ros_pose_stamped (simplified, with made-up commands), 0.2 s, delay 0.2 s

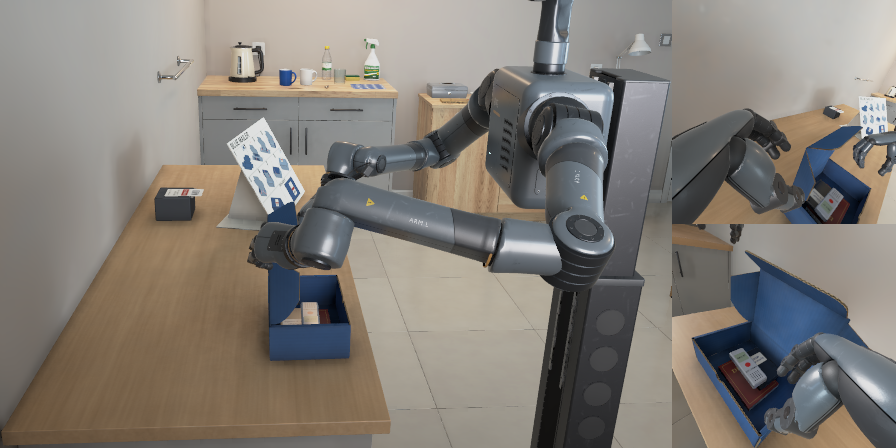R 488 -62 954, -18 30 -94, 85 52 0, 44, tips 17 17 123, 26 77 125, 6 77 124, -15 78 121. L 543 290 1079, -19 -76 -62, -94 33 -11, 48, tips 17 -14 124, 26 -79 125, 6 -79 125, -15 -78 121. Base. Camera 482 1375 1519, -1 -94 -34, -100 0 3
right_pose: {position: {x: 0.4882, y: -0.0623, z: 0.9539}, orientation: {x: -0.480, y: -0.860, z: -0.087, w: 0.152}}
right_gripper: {position: 0.0441}
right_thumb: {thumb_x: 0.0170, thumb_y: 0.0165, thumb_z: 0.1231}
right_index: {index_x: 0.0263, index_y: 0.0768, index_z: 0.1246}
right_middle: {middle_x: 0.0056, middle_y: 0.0775, middle_z: 0.1245}
right_ring: {ring_x: -0.0154, ring_y: 0.0780, ring_z: 0.1212}
left_pose: {position: {x: 0.5434, y: 0.2905, z: 1.0788}, orientation: {x: 0.502, y: -0.748, z: 0.291, w: 0.324}}
left_gripper: {position: 0.0484}
left_thumb: {thumb_x: 0.0169, thumb_y: -0.0138, thumb_z: 0.1240}
left_index: {index_x: 0.0264, index_y: -0.0787, index_z: 0.1253}
left_middle: {middle_x: 0.0056, middle_y: -0.0786, middle_z: 0.1247}
left_ring: {ring_x: -0.0154, ring_y: -0.0779, ring_z: 0.1210}
base: {forward: 0.0000, left: 0.0000, turn_left: 0.000}

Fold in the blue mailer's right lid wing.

right_pose: {position: {x: 0.5126, y: -0.1335, z: 0.9712}, orientation: {x: -0.446, y: -0.847, z: -0.142, w: 0.251}}
right_gripper: {position: 0.0442}
right_thumb: {thumb_x: 0.0168, thumb_y: 0.0171, thumb_z: 0.1233}
right_index: {index_x: 0.0264, index_y: 0.0770, index_z: 0.1247}
right_middle: {middle_x: 0.0056, middle_y: 0.0776, middle_z: 0.1240}
right_ring: {ring_x: -0.0155, ring_y: 0.0778, ring_z: 0.1212}
left_pose: {position: {x: 0.5739, y: 0.2489, z: 1.0088}, orientation: {x: 0.511, y: -0.729, z: 0.275, w: 0.362}}
left_gripper: {position: 0.0434}
left_thumb: {thumb_x: 0.0170, thumb_y: -0.0158, thumb_z: 0.1235}
left_index: {index_x: 0.0262, index_y: -0.0770, index_z: 0.1248}
left_middle: {middle_x: 0.0056, middle_y: -0.0778, middle_z: 0.1251}
left_ring: {ring_x: -0.0158, ring_y: -0.0775, ring_z: 0.1210}
